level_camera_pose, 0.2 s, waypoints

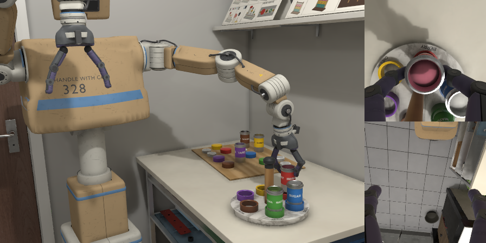R -264 99 962, 0 100 0, 88 0 48, 126, tips 0 -74 146, 0 74 147. L 344 452 1243, 18 97 17, 69 0 -72, 42, tips 0 29 146, 0 -30 146. Base. Camera 568, -1 21 98, 100 4 0
R434525490500600500588500548126t500500500i500500500 L586613561518597517569500428042t500500500i500500500 B500500500

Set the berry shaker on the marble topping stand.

L586615560518597517569500428027t500487496i500520494
